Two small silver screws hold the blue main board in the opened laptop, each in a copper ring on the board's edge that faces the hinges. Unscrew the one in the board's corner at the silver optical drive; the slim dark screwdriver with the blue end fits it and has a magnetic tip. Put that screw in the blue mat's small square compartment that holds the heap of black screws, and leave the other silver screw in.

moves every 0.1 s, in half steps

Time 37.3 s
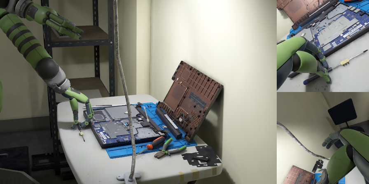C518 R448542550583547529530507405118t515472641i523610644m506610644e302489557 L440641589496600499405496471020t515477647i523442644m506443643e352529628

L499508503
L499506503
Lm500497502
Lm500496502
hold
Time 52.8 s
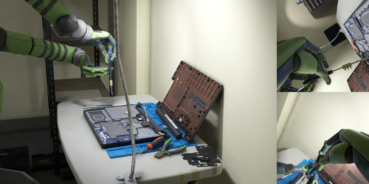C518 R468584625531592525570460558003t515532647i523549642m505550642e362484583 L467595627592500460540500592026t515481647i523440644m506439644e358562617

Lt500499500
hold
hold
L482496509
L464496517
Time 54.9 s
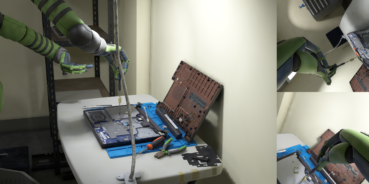C518 R480593597525594524567465566002t515532647i523549642m505550642e380491585 L444595637592500460540500592027t515480647i523438644m506438643e354544621

hold
hold
hold
hold
Re499498480
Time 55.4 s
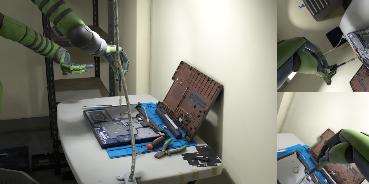C518 R480593597525594524567465566002t515532647i523549642m505550642e380492585 L444595637592500460540500592027t515480647i523438644m506438643e354544621

Re494498458
Re490498442
Re490500438
Re489500440
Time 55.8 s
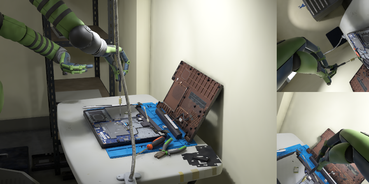C518 R480593597525594524567465566002t515532647i523549642m505550642e379491577 L444595637592500460540500592027t515480647i523438644m506438643e354544621

Re491502444
Re493504447
Re493506452
Re495506455
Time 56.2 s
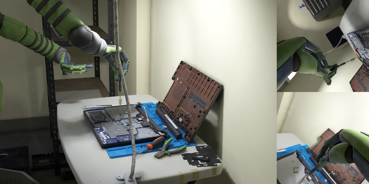C518 R480593597525594524567465566002t515532647i523549642m505550642e377491569 L444595637592500460540500592027t515480647i523438644m506438643e354544621

Re497506459
Re496506462
Re497508463
Re498508465
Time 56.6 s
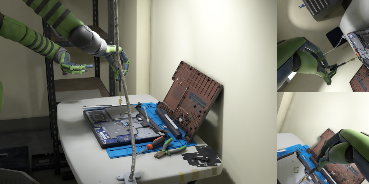C518 R480593597525594524567465566002t515532647i523549642m505550642e376492562 L444595637592500460540500592027t515480647i523438644m506438643e354544621

Re498508465
Re499508467
Re498510470
Re499510471
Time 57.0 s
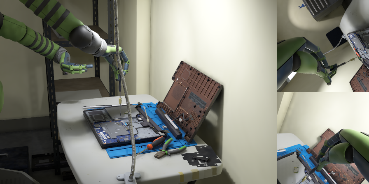C518 R480593597525594524567465566002t515532647i523549642m505550642e376494557 L444595637592500460540500592027t515480647i523438644m506438643e354544621

Re499510471
Re499510471
Re499510471
Re499510471
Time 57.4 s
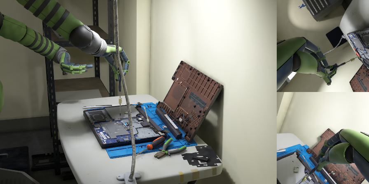C518 R480593597525594524567465566002t515532647i523549642m505550642e375495552 L444595637592500460540500592027t515480647i523438644m506438643e354544621

Re499512471
Re499512471
Re500512473
Re501512472
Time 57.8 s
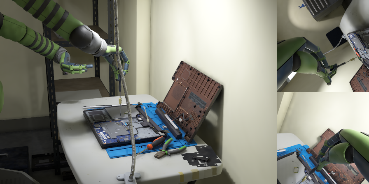C518 R480593597525594524567465566002t515532647i523549642m505550642e375497548 L444595637592500460540500592027t515480647i523438644m506438643e354544621

Re500514470
Re500514470
Re500516470
Re500516470
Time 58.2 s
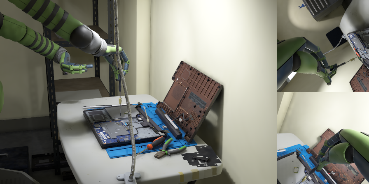C518 R480593597525594524567465566002t515532647i523549642m505550642e374499544 L444595637592500460540500592027t515480647i523438644m506438643e354544621

Re499518469
Re501518468
Re501518468
Re501518468
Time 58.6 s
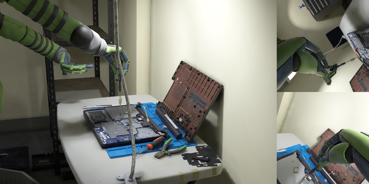C518 R480593597525594524567465566002t515532647i523549642m505550642e374501539 L444595637592500460540500592027t515480647i523438644m506438643e354544621

Re502520470
Re500522470
Re500522470
Re501520472
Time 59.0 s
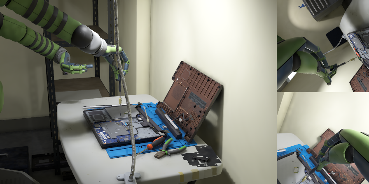C518 R480593597525594524567465566002t515532647i523549642m505550642e374504534 L444595637592500460540500592027t515480647i523438644m506438643e354544621

R500498504496516502500
R505498509492538502500
R505498513490558503500
R502498512492574502500e492458563
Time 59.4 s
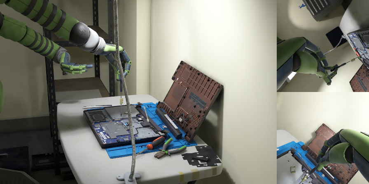C518 R481594598528595515579468552002t515532647i523549642m505550642e373502536 L444595637592500460540500592027t515480647i523438644m506438643e354544621

R500500509494586501500e501466563
R498498510497594499500
R497500508497598499500
R496500509498600501500
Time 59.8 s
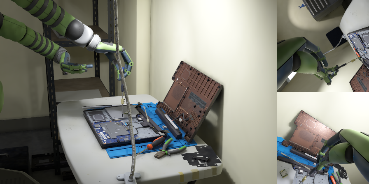C518 R482594598531595499595469508002t515532647i523549642m505550642e375498545 L444595637592500460540500592027t515480647i523438644m506438643e354544621

R496502509498600501500
R497502511498598501500
R498504510498598501500
R500504509496598502500
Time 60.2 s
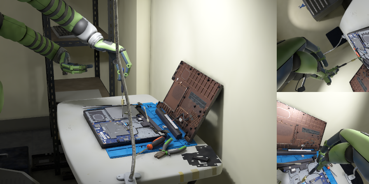C518 R482594598526595484585470457002t515532647i523549642m505550642e388503552 L444595637592500460540500592027t515480647i523438644m506438643e354544621

R502504508496600502500
R503502510496600502500e604566579
R503502510498600501500e597570582
R504502507498598501500e584566592
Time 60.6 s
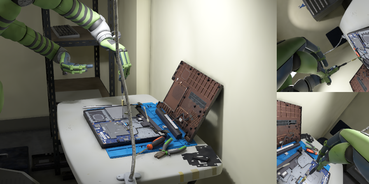C518 R483595599513595473551470419002t515532647i523549642m505550642e404512563 L444595637592500460540500592027t515480647i523438644m506438643e354544621

R503504505496598502500e566554605
R505504504496598502500e552546617
R505502504498594501500e542542616
R505498504498568501500
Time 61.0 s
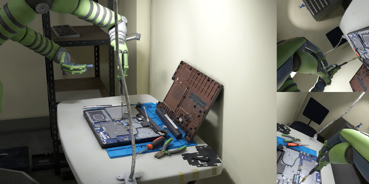C518 R483596599497595470503470405002t515532647i523549642m505550642e413520580 L444595637592500460540500592027t515480647i523438644m506438643e354544621

hold
hold
hold
hold
hold
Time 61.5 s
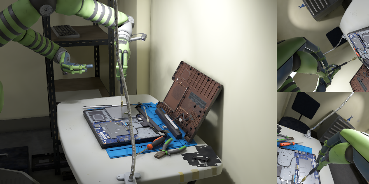C518 R483596599493595470493469405002t515532647i523549642m505550642e415523586 L444595637592500460540500592027t515480647i523438644m506438643e354544621

R496500502e500498509
R494504501498500501500e498496514
R494506501e498494517
R496506500e498496517
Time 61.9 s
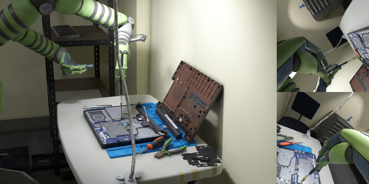C518 R483596599493595469493469405002t515532647i523549642m505550642e415522587 L444595637592500460540500592027t515480647i523438644m506438643e354544621

R498506501e497498515
R498506501e497498515
R498506501e497498515
R496506502e497496515
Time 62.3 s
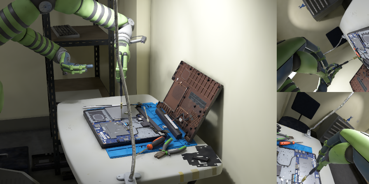C518 R483598599493595469493469405002t515532647i523549642m505550641e414521589 L444595637592500460540500592027t515480647i523438644m506438643e354544621

R496506502e497496515
R496508502e498498514
R498508501e499500512
R498508501
